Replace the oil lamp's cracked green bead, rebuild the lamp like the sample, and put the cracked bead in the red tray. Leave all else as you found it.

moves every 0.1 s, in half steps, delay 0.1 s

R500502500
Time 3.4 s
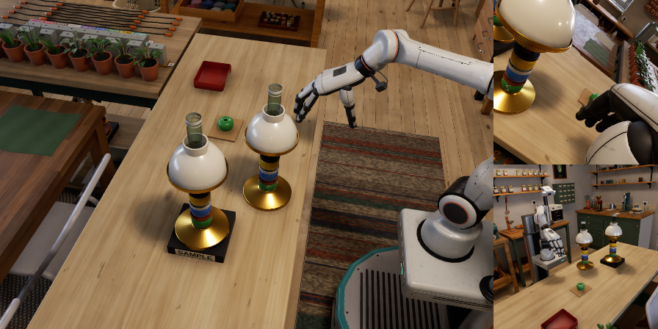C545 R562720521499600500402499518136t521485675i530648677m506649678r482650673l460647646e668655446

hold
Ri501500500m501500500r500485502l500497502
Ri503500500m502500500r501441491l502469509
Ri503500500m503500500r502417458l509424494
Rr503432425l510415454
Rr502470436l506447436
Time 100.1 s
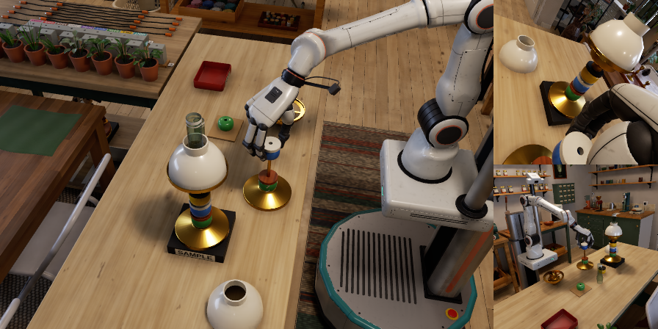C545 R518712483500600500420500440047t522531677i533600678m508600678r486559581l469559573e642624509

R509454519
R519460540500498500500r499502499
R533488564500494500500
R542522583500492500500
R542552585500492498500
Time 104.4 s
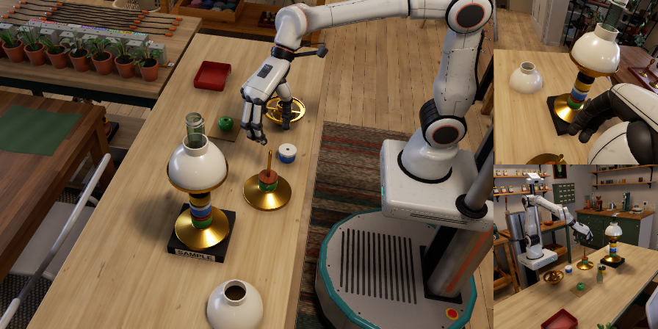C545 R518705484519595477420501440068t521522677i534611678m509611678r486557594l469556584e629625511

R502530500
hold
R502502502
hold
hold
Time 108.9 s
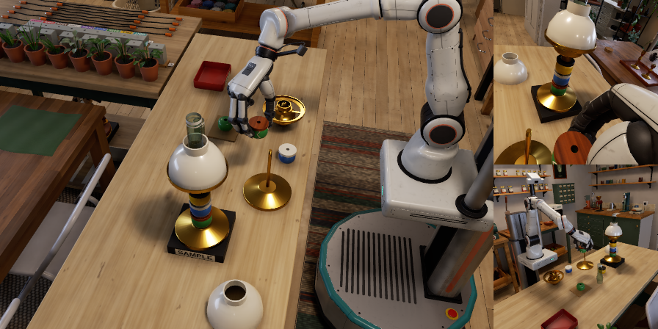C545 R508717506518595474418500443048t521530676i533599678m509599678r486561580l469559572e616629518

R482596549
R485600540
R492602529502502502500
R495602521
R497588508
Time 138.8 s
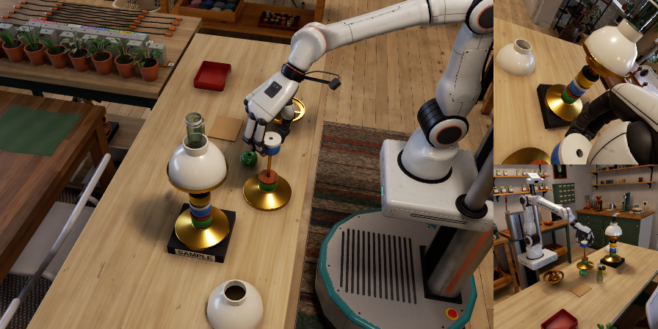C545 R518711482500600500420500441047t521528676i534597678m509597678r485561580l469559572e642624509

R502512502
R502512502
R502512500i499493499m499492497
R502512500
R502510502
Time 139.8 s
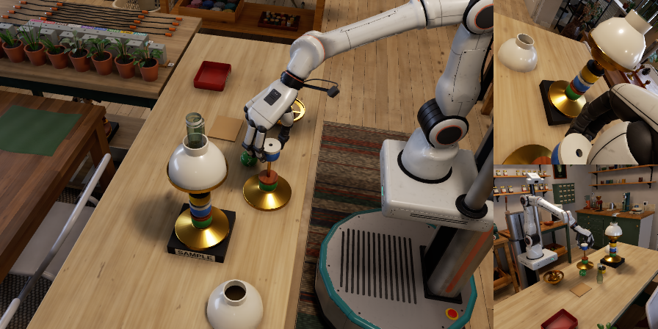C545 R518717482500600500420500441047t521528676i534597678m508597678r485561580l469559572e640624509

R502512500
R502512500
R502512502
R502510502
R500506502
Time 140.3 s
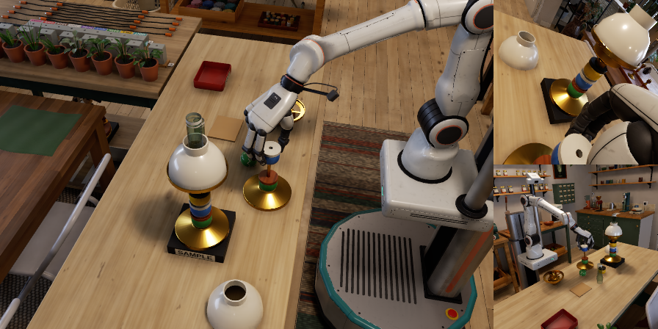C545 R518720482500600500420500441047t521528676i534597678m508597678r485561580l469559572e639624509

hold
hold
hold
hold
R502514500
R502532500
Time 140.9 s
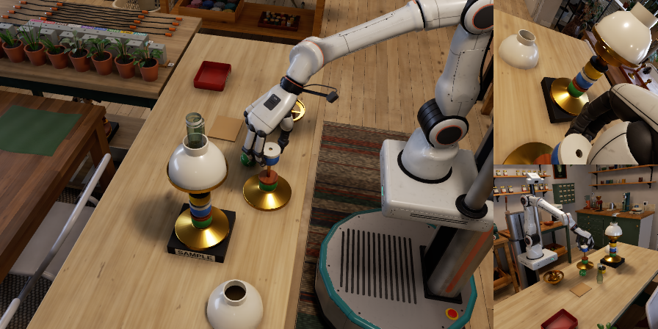C545 R518721482500600500420500441047t521528676i534597678m508596678r486561580l469559572e638624509

R502548502
R502556502
R502550502
R502540502
R502528500t500516497i499492498
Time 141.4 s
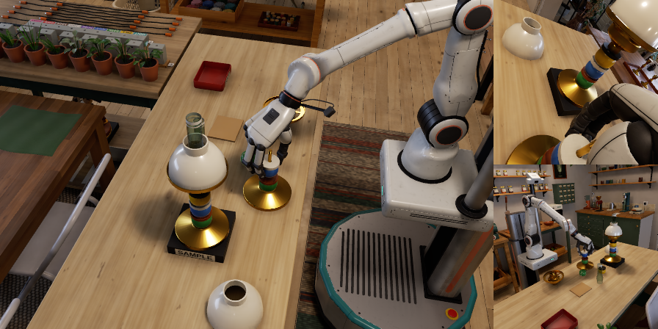C545 R518734482500600500420500441047t521528676i534597678m508597678r485561580l469559572e633624509

R502520502t500512498i499494499m500494498
R502510502t500504500i500498500m500498500
Rt501500500i500501500m500501500
Rt500499500i500502500m500501500
Rt500499500i500502500m500502500
Rt500498500i500503500m500503500
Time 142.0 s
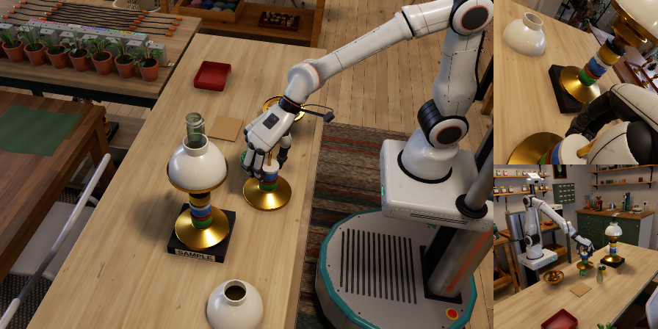C545 R518737482500600500420500441051t521526677i534599678m508598678r485561580l469559572e632625509

Rt500495500i500507500m500508500r500499502l500499502
Rt500493500i500511500m500511500r500500505
Rt500496500i500508500r500499506l501497507
Rt500501500r500499504l501498505
R502486502r500496506l502497505
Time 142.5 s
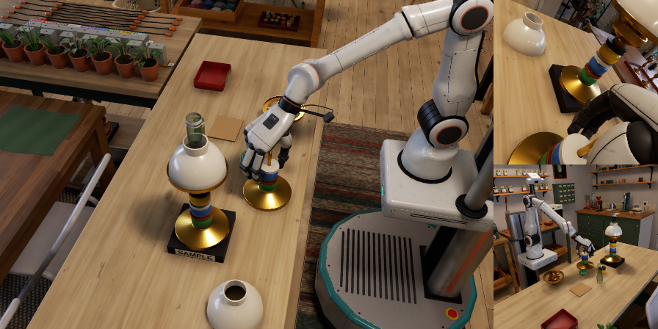C545 R518737482500600500420500441068t521521677i534610678m508610678r486560586l469556578e632625509

R502464502r500497505l501498504
R502436502r500498505
R502416502r500500503l500500502
R503402504r500500503l501501502
R501402504t500499500i500501500m500501500
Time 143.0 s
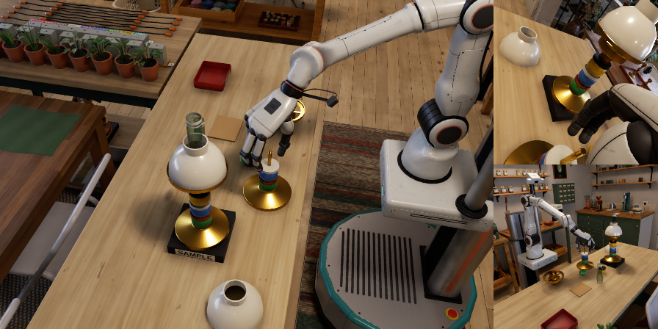C545 R518718482499600500420499441066t521522677i534610678m508610678r486557593l470554583e640624509

R475436507500502498500l500501502
R437482515500504498500
R412522518500506498500
R404542519500506500500
R406550519500506502500
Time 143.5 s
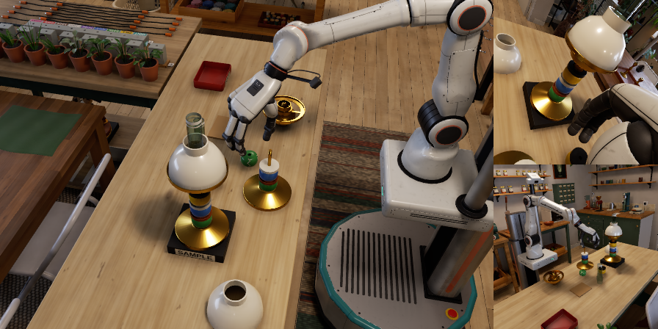C545 R501714486501600500417501444068t521522677i534611678m508611678r486557594l469555585e625626509

R406550519500506502500
R408554519498508502500
R414562518499508504500
R433576515501506504500
R455588510
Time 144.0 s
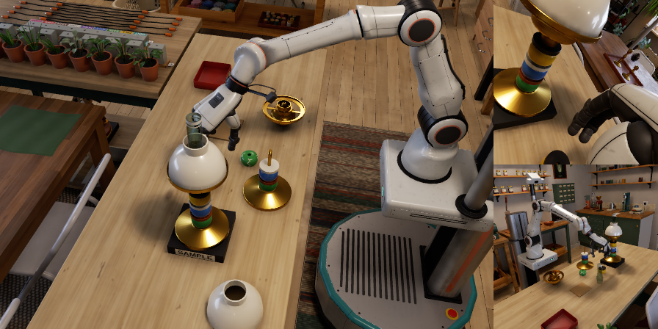C545 R478730490502600500414502449068t521522677i534611678m508611678r486557594l469555585e601636510

R476580505
R492562503
R500536502
R502516500
R502502500
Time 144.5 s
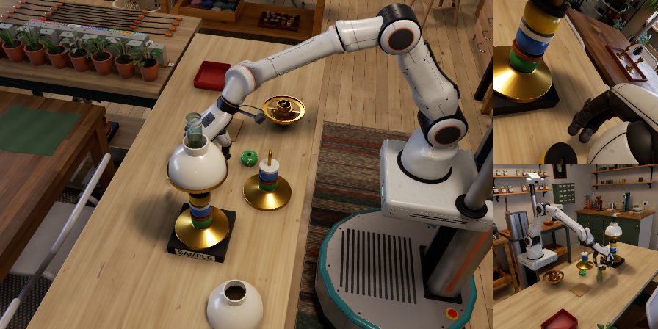C545 R474743491501600500414501449068t521522677i534611678m508611678r486557594l469555585e595640511

hold
hold
hold
R502516502t500501500i500499500
R504532501t500505500i500497500m500498500r500500499l501500499
R504544501t500503500r500501500l501500500
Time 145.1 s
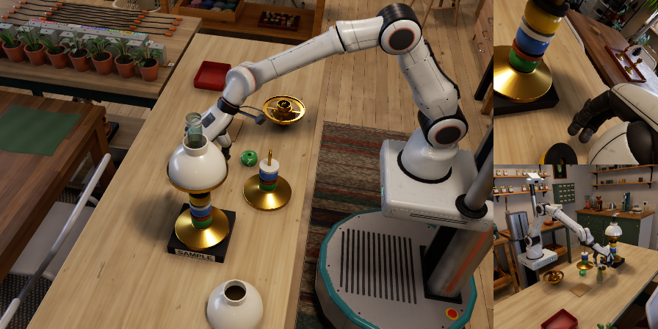C545 R474746491500600500414500449067t521522677i534610678m508611678r486557594l469555585e594641511

R502546502t500504500i500497500m500498500r500500499l501500500
R502540502t500499500i500499500r500500501
R502530502t500502500i500496500m500497500
R502516500t500504500i500494500m501495500
Ri500494500
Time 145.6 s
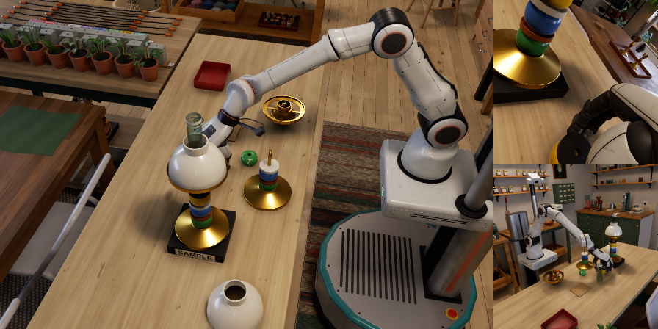C545 R474756491501600500414501449059t521526677i534605678m508607678r486557594l470555585e590643511

Rt500504500i500494500m500495500
Rt500499500i500493500m500495500
Ri500498500m500495500
Rm500495500
Rm500495500
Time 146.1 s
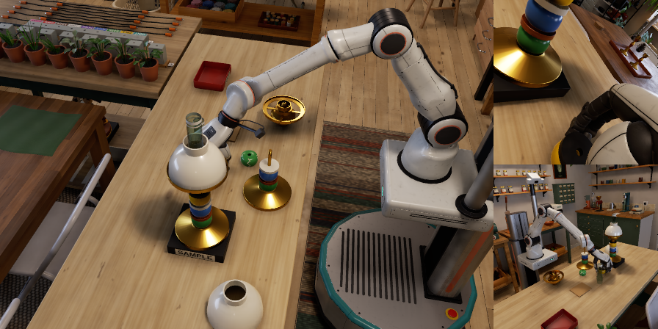C545 R474756491500600500414500449051t521526677i534599679m509599678r486557594l470555585e590643511

Ri500500499m500499500
Rt500508499i500495499m500499499r500500499l500500499
Rt501514498i499492498m500496498r500500496l500500497
R502496502t501518497i499490498m500493498l501500496
R502478502t501516497r500500496l501501496
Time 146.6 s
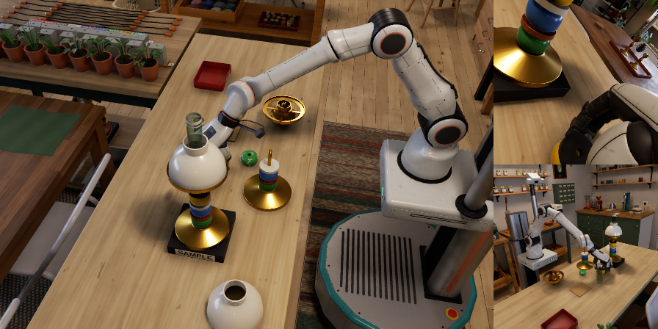C545 R474756491500600500414500449048t521529677i534598678m509597678r486557591l470555582e591643511

R502454502t501516497r500500496l501501496
R502424502r500500496
R508406501500498500500r500501496l500501497
R525400505r500501496l500501497
R543404506500498500500
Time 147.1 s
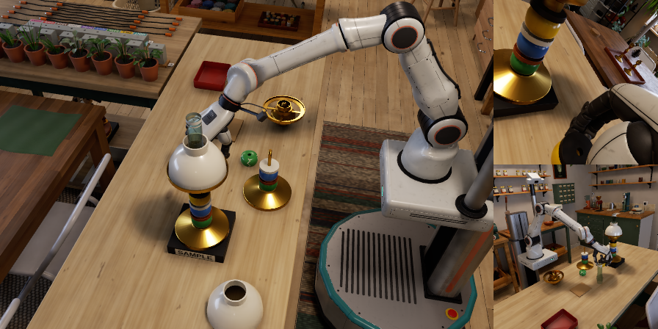C545 R476736491500600500414500448047t521529676i534598678m509597678r486557585l470557576e599637511

R561414506500496500500r499501496l500501497
R575422502500496498500
R584434493499494496500
R588438482500494498500r500502498l500501498
R590444476500494498500
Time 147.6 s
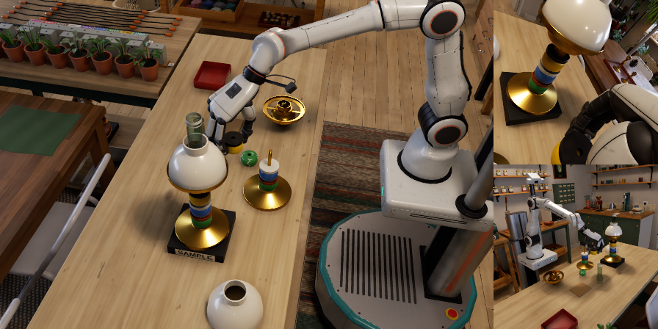C545 R496715490499600500416499445047t521529676i534598678m509597678r486558581l469559573e622627510

R591448472499494496500
R589454472499492496500r499502499
R581464475
R554496483499496496500
R525526493
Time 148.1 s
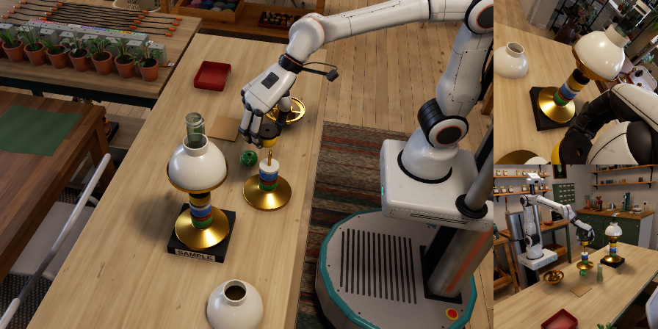C545 R517705483499600500419499441047t521529676i534598678m509597678r485561579l469559572e643623509

R506530499
hold
R502500502500500500500
hold
hold
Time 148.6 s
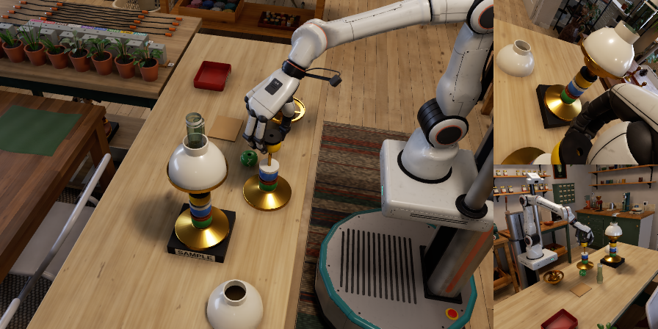C545 R518709483500600500419500441047t521529676i534598678m509597678r485561579l469559572e643624509

R502502500
hold
R500504498
R500508500
R502510500
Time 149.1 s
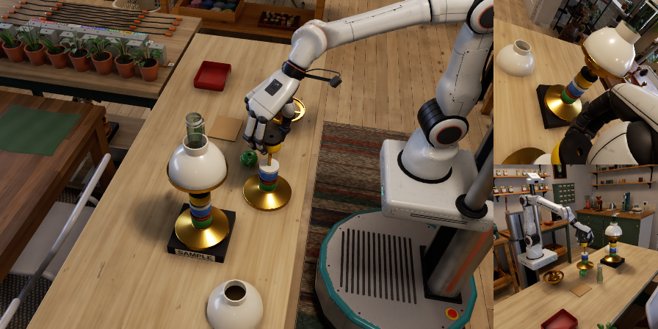C545 R518710482500600500419500441047t521529676i534598678m509597678r485561579l469559572e642624509

R502510502
R502510502
R502512502
R502510502
R502510502
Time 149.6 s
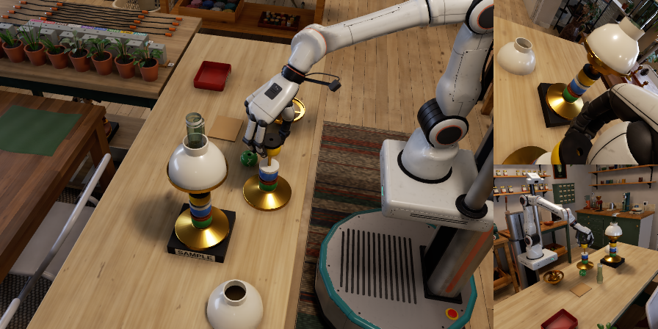C545 R518713482500600500419500441047t521529676i534598678m509597678r485561579l469559572e641624509

R502512502
R500512502
R500510500
R502510500
R502510502
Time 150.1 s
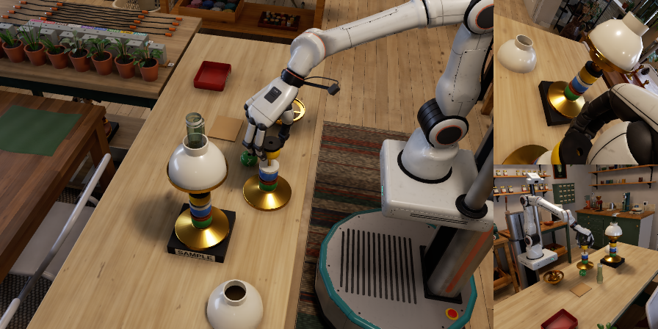C545 R518716482500600500419500441047t521529676i534598678m509597678r485561579l469559572e641624509

R502510502
R502512502
R502510502
R502510502
R502510500
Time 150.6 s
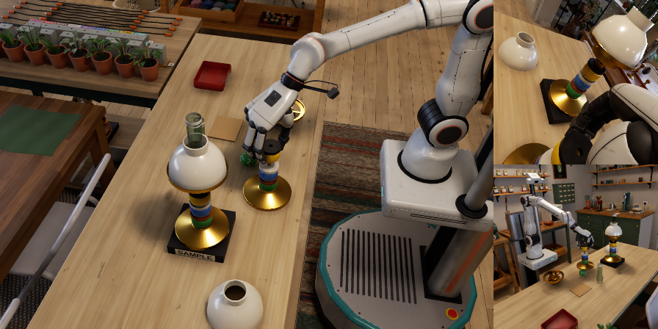C545 R518718483500600500419500441047t521529676i534598678m509597678r485561579l469559572e640624509

R502512500t502515497i498490498m499493497
R502510502
R502510502
hold
hold
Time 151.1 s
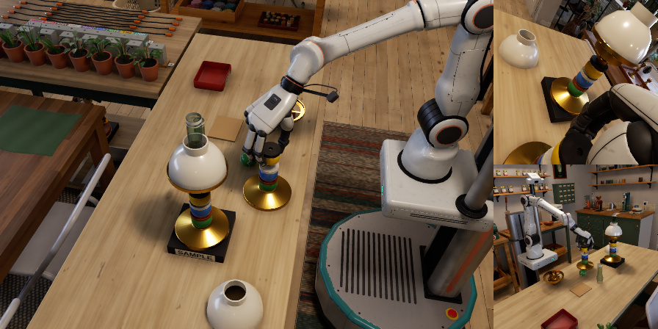C545 R518721482500600500419500441047t521528676i533597678m509597677r485561579l469559572e639624509

hold
hold
hold
R502498500
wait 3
R502512502
R502522502
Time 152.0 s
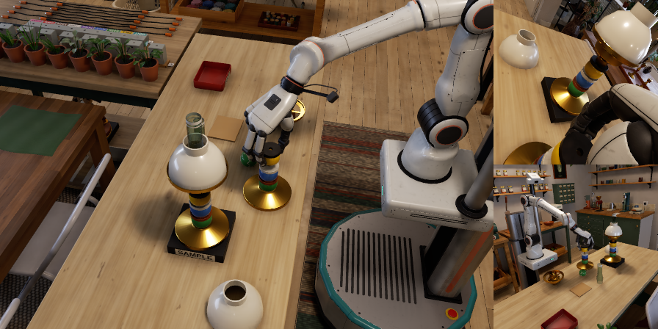C545 R518721482500600500419500441047t521528676i533597678m509597677r485561579l469559572e639624509

R502524502
R502520500t501512499i499493499m500495499
R502512500t500504500i500498500m500498500
Rt500499500i500501500m500501500
hold
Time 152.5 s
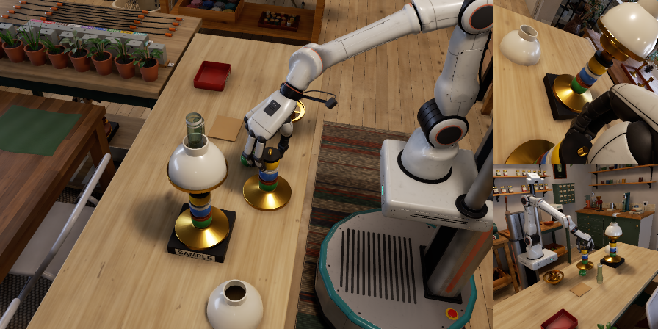C545 R518726482500600500419500441051t521526677i533599678m509598678r485561579l469559572e637624509

Rt500499500i500502500m500502500
Rt500498500i500502500m500502500
Rt501495500i500507500m500508500r500499502l500499502
Rt501493500i500510500m500510500
Rt500497500r500497508l501497507
R502500502t500501500m500504500r500498506l501498504
R502486502l501498508
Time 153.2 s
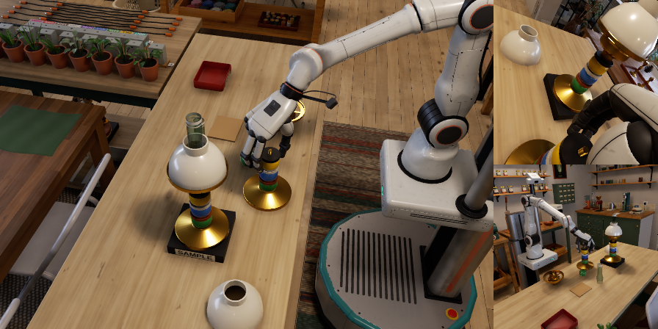C545 R518726482500600500419500441067t521521677i534609678m509609678r485558585l469557577e637624509

R503464504r500500503
R501438504m500501500r500500503l501499505
R501420506t500502500i500498500m500499500r500499506l501500503
R506430529500498500500i500499500
R515460563500496498500t500506499i500497499m500497499r500500501l501501499
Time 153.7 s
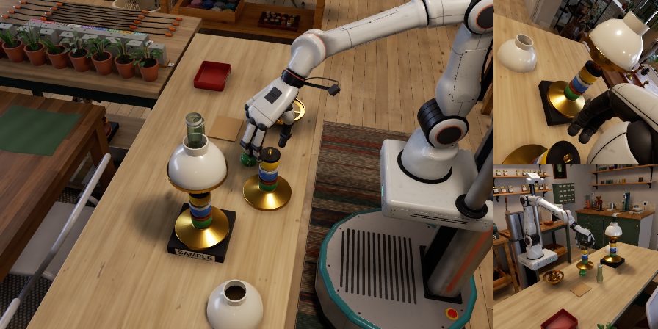C545 R518711483499600500419500441064t522523677i534609678m509610678r486557592l469555584e643623509

R518488590500496498500t500503500i500497500m500497500r500500501l501500500
R520506602500494498500t500503500i500497500m500499500
R522516602500494498500t500499500i500500501
R522518604500494500500i500501500m500500501
R522520604500494500500i500500499
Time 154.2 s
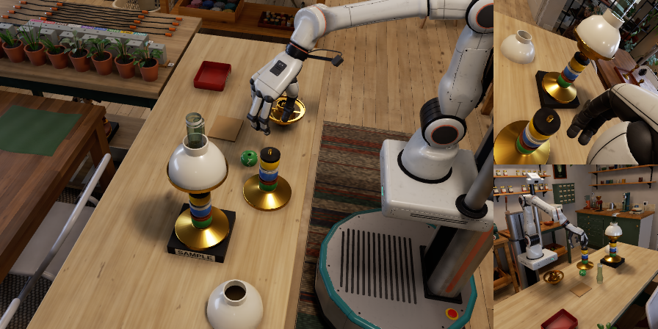C545 R523709508499600500422499437058t522527676i534606679m509607677r486557594l470555585e643623510

R522520604502494498500i500500499m500499500
R522518604502494498500
R522518604502494498500
R522520604502494498500
R520520604502494498500
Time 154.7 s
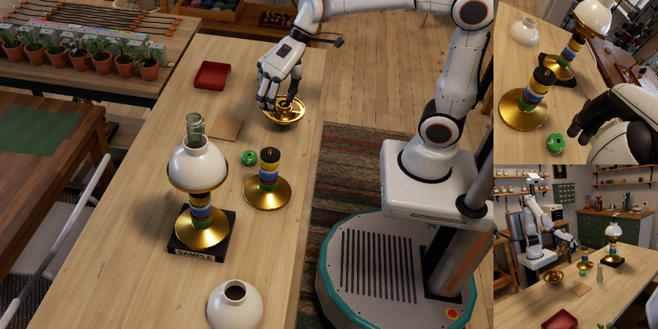C545 R529713536499600500426499432059t522526676i534606678m509606678r486557594l470555585e636624515

R520520602502494498500
R522522604502494498500
R520538590502494498500
R515560569
R510566543
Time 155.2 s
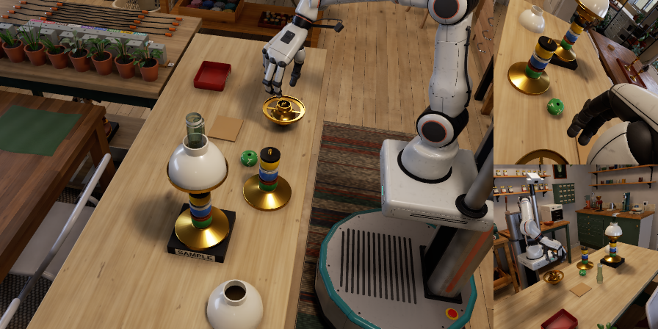C545 R534720562500600500430499429059t522526676i534606678m509606678r486557594l470555585e627627527

R504556518
R502534502
R502514498
hold
hold
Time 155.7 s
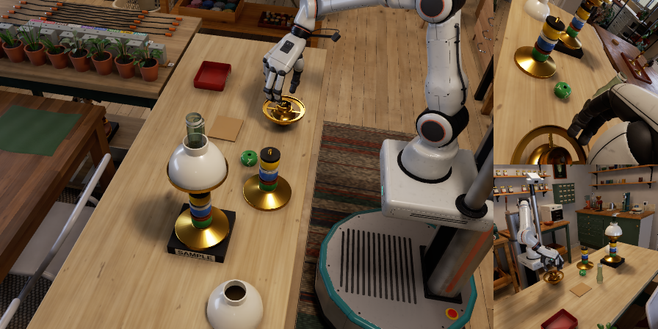C545 R534730566500600500430500429059t522526676i534606678m509606678r486557594l470555585e624629529

hold
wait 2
R500502498
hold
hold
R504522497m500499500
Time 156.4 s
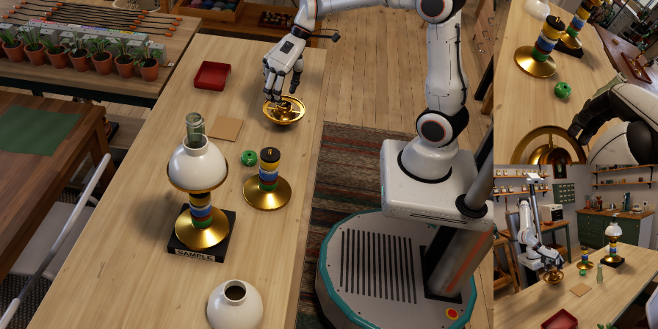C545 R534730566500600500430501429059t522526676i534606678m509606678r486557594l470555585e624629529

R504540497t500501500
R502544498t500507499i500498500m500497499r500501498l500500498
R502534500t500504500i500496500m500496500r500501500l500501500
R502520498500498502500t500503501m500496501r500500501l500500501
Rt499502501i500497501m500496501
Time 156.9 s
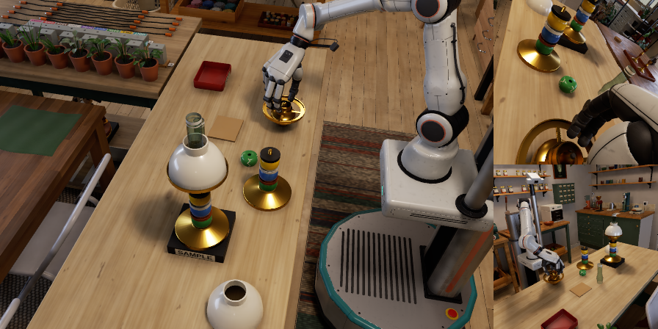C545 R534739566500600500430500428051t522531676i534603678m509602678r486557593l470556584e622630532

Rt500503500i500497500m500495500
R502500500t500505500i500496500m500494500
Rt500499500i500495500m500495500
Rm500499500
Ri500496500
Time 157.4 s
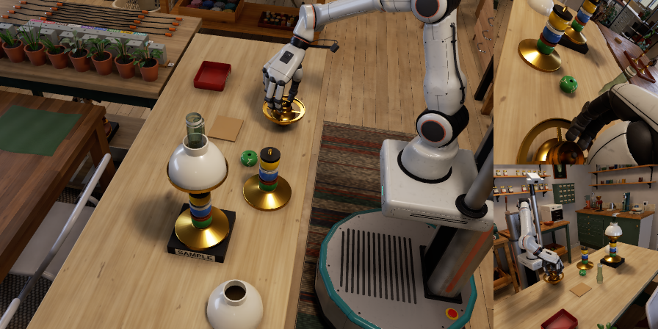C545 R534739566500600500431500428045t521531677i534597678m508596678r486557594l469555585e622630532

Ri500495500
Rt500505499i500498499m500497499r500500499l501500499
Rt501514498i499495499m500493498r500501496l501501497
R502498500t502522495i499491497m500490496r500500496l501501496
R502478500t502523495i499489497m500489496r500500496l501501496
R502452498i499488497m500488496r500500496l501501496
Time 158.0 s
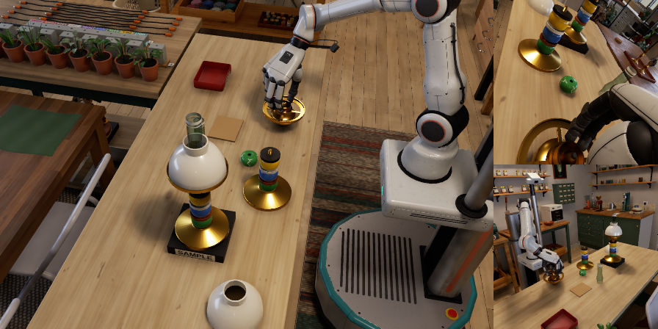C545 R534738566500600500431500428040t522534676i534596678m509595678r486557590l470556582e622630531

R498424488t501522495i498488497r500500496
R495404476r500501496l500501497
R493408465500494500500r500501496l500501497
R494424454500486498500
R491444447498476498500r500501496l500501497
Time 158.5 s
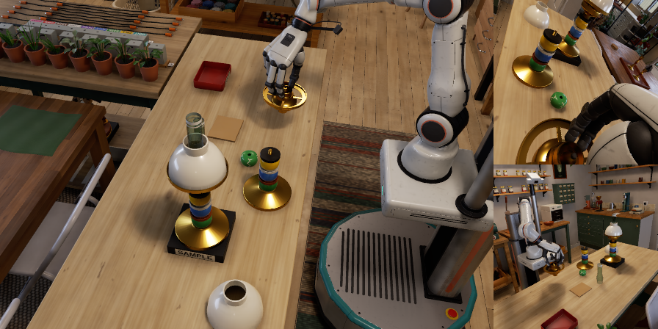C545 R533717560499600501433500426040t521533677i534595678m509594678r486558584l470558576e628626524

R488450443498466500500
R486452429498462500500r499501497l500501497
R484448413498462498500
R483446405498462498500r499502498
R483448405498464498500
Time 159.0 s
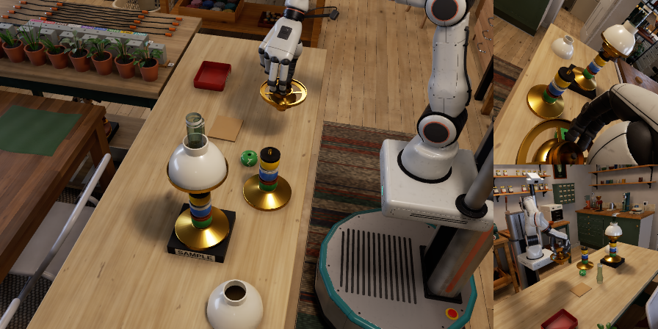C545 R530703541500600501460501408040t521533677i534595678m509594678r486559580l469559573e626627521

R483450407498464500500
R484452409498462500500
R485460417498462498500
R486468423498462498500
R485472417498466500500
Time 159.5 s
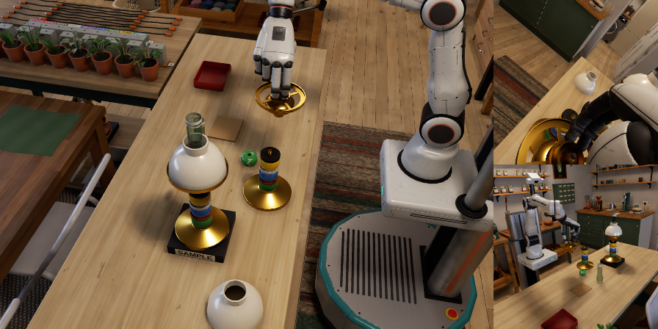C545 R525690517500600501494501400040t521533677i534595678m509594678r485560579l469559572e619628518

R483474403496466501500
R482482397498466498500
R483490401498464498500
R486500413498466500500
R491510431498472500500
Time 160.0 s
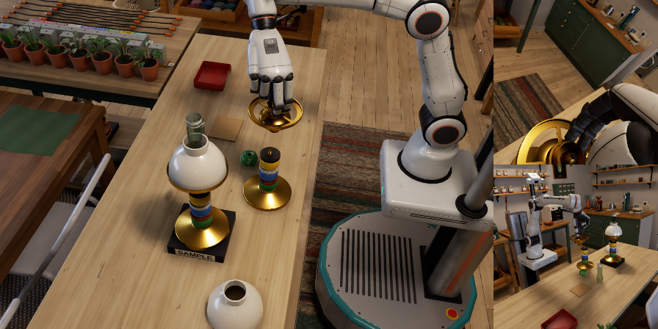C545 R520686491500600501528501404040t521533677i534595678m509594678r485560579l469559572e607633512

R494526458498484500500
R498536482498494500500
R502526498
Rt503523494i499489497r500501500
hold
